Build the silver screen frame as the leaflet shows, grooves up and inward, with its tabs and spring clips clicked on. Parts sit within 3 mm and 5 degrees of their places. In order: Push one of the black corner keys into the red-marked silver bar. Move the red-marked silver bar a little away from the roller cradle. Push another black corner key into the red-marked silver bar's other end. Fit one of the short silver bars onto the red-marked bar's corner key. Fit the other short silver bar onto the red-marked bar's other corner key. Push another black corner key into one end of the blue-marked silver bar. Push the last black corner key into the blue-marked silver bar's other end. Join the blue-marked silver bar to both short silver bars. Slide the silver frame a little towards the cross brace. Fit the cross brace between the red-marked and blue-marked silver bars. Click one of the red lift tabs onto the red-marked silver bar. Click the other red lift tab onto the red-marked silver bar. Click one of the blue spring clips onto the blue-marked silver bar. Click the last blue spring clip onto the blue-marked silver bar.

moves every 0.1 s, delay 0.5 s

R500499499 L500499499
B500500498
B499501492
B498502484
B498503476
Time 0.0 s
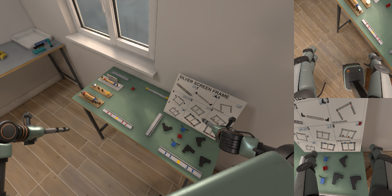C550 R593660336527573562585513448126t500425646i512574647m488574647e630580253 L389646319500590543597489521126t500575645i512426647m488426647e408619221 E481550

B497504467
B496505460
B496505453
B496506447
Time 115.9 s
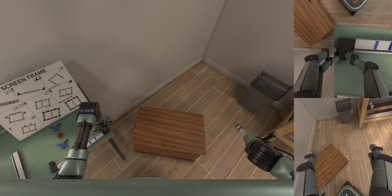C556 R622658302546573550563513423126t500425646i512574647m488574647e630578211 L436691328499600506425503434018t500514644i512475649m488483647e437625245 E500556

hold
hold
hold
L496502497
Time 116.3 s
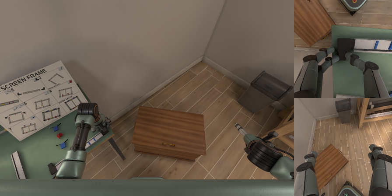C556 R622658302546573550563513423126t500425646i512574647m488574647e630578211 L435691327499600506425504434021t500514644i512470649m488483647e436625244 E500556

L498502499
L501502502
L503502504
L503502504t500494498i500516496m500509497
L502501503500500501500t500493498i500510498
L501501501
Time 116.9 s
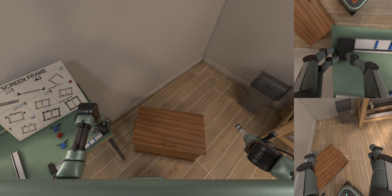C556 R622658302546573550563513423126t500425646i512574647m488574647e630578211 L435691327499600506425503434020t500514644i512470649m488483647e436625244 E500556

L500500501t500493498i500505500m500510497
hold
L501500500
hold
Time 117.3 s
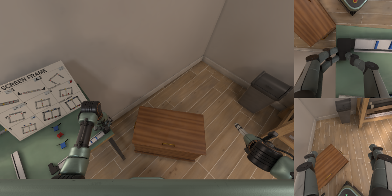C556 R622658302546573550563513423126t500425646i512574647m488574647e630578211 L438692329498600505425502434015t500514645i512481647m488484647e439625247 E500556

L500501500
hold
hold
L500501500
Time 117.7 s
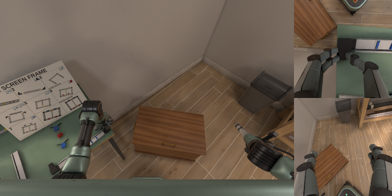C556 R623657302546573550563513423126t500425646i512574647m488574647e631578212 L438692330498600505425502434015t500515645i512482648m488485647e440625248 E500556

L501501501500501500500
L502501501
L502501502500501500500
hold
L501501501
hold
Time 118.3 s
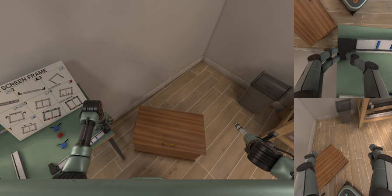C556 R623657302546573550563513423126t500425646i512574647m488574647e631578212 L439692330498600505425502434015t500515645i512482648m488485647e440625249 E500556

hold
Lt500491496i500503499
hold
hold
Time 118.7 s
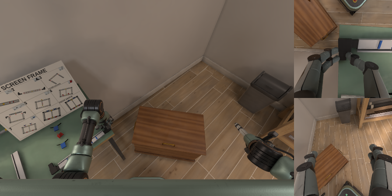C556 R623658302546573550563513423126t500425646i512574647m488574647e631578212 L439692331498600505424501435015t500515645i512482648m488485647e441625249 E500556

L498500498
L495500495
L493500493
L492500492
L493500493
L494501494
Li500510498m500508497
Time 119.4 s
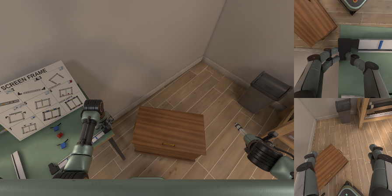C556 R623658302546573550563513423126t500425646i512574647m488574647e631578211 L439692331498600505424502435015t500515645i512481648m488485647e440625248 E500556

hold
hold
hold
hold
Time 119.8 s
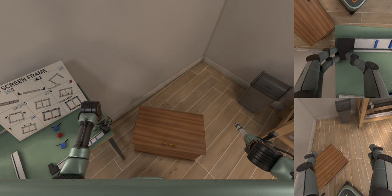C556 R623658302546573550563513423126t500425646i512574647m488574647e630578211 L437691329498600506424502435017t500514644i512477649m488484647e439625246 E500556

L496502496
L494502495
L493502493
L492502492i500514496m500509496
L493502493
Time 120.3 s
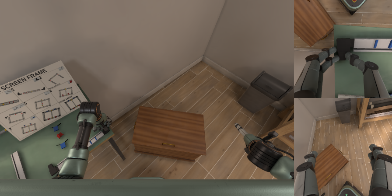C556 R623658302546573550563513423126t500425646i512574647m488574647e630578211 L437691328498600506424503435017t500514644i512476649m488484647e438625246 E500556

L494502493i500519495m500509497
hold
L495502495
hold
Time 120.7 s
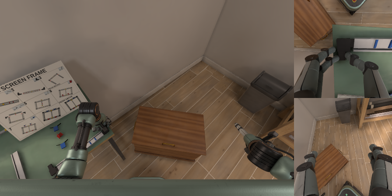C556 R622658302546573550563513423126t500425646i512574647m488574647e630578211 L435691327499600506424503435019t500514644i512471650m488484647e437625244 E500556

Li500522494m500509497
hold
hold
L497502497
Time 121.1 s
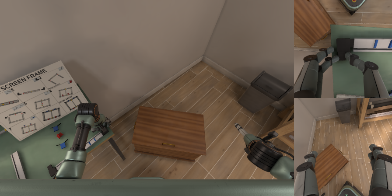C556 R622658302546573550563513423126t500425646i512574647m488574647e630578211 L435691327499600506424503435020t500513644i512469650m488483647e436625244 E500556

L499502499
L502502501
L504501503
L504501503i500515497m500510497
L503501503i500510498
L502500502i500506499
L501500501
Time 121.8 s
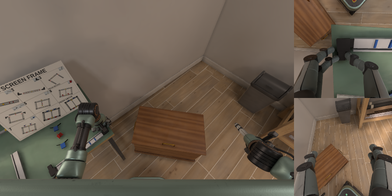C556 R622658302546573550563513423126t500425646i512574647m488574647e630578211 L436691328499600506424503435019t500513644i512472649m488483647e437625245 E500556

L501500501
hold
hold
hold
